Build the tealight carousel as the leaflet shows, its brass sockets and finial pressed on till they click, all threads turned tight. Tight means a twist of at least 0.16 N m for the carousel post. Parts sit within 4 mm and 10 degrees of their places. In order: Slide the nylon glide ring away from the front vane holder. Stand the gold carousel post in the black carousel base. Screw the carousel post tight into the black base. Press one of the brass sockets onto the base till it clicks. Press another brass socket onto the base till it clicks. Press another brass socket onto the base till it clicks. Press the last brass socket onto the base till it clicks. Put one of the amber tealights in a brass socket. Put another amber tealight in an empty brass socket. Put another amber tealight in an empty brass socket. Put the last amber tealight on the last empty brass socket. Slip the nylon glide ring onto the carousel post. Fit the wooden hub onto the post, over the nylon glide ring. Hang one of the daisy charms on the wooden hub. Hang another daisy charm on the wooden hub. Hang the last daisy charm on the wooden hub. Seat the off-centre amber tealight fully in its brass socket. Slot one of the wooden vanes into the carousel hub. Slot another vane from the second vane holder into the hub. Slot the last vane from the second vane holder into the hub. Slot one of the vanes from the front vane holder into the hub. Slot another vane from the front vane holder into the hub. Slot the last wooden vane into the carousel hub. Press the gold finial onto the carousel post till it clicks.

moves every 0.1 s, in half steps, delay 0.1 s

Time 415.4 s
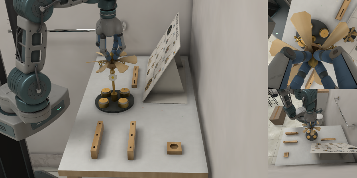C531 R474643558500600500590500456014t500485656i517500657m500519657r483500657e421575509

R500518500
R500522498
R502500500500500500500
R500500500
hold
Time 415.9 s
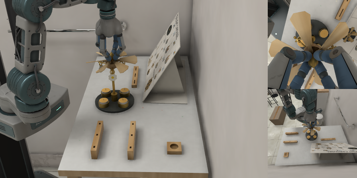C531 R474643558500600500590500456014t500485656i517500657m500519657r483500657e421575509

hold
hold
hold
R500502500500500502500t500523485i466500475m500465475r534500475
Rt500510495i484500492m500484492r516500492
Rt500499500i501500500m500501500r499500500
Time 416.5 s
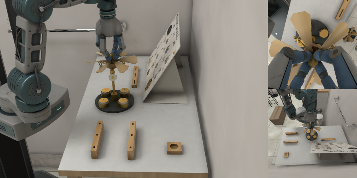C531 R474643558500600500590500456014t500485656i517500657m500519657r483500657e421575509

Rt500497500i503500500m500503500r497500500
R500502498t500496500i504500500m500504500r496500500
Rt500487500i512500500m500512500r488500500
Rt500485501i514500500r487500500
Rt500490501i509500500m500507500r491500500
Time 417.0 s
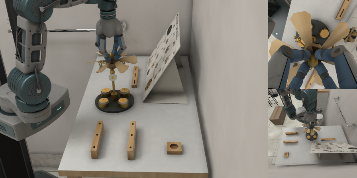C531 R474643557500600500590500456026t500479657i522500657m500524658r478500657e421575509

Rm500501500r497500500
hold
R500498500
R500476500
R500450500
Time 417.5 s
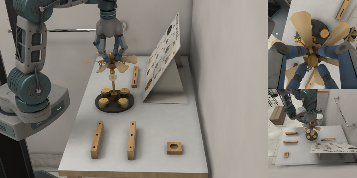C531 R474643557500600500590500456042t500469658i530500657m500531658r470500657e421575508

R500442498
R502454492498502502500
R511470472498508502500
R519482448500516500500e488490490
R524486422500524500500e472486495
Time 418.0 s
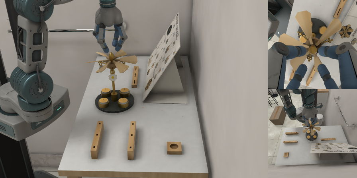C531 R475631555499600499589500454042t500469658i531500657m500530658r470500657e421575508

R524490408500528500500e466492501
R524496402500534500500e466500499
R522500396500534500500e480500492
R522500394500534500500e494500484
R526504398498534502500
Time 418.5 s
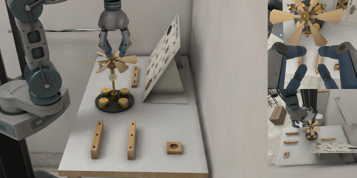C531 R481627532499600500574501433042t500469658i531500657m500530658r470500657e415573506

R524506400498532500500
R522504398500530500500
R520502414500526498500
R519506436500520500500
R513506464
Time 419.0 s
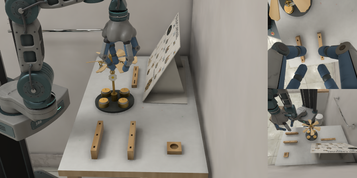C531 R487627506499600501552501415042t500469658i531500657m500530658r470500657e417573502

R506504484500504500500
hold
hold
hold
hold
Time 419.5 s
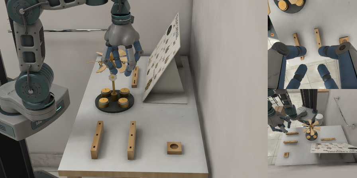C531 R489628501499600500548501412042t500469658i531500657m500530658r470500657e418573501

hold
hold
hold
hold
hold
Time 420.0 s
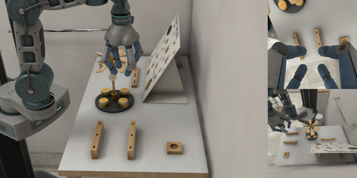C531 R489628501499600500548501412042t500469658i531500657m500530658r470500657e418573501

hold
hold
hold
hold
hold
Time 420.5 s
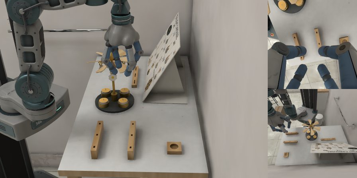C531 R489628501499600500548501412042t500469658i531500657m500530658r470500657e418573501

done
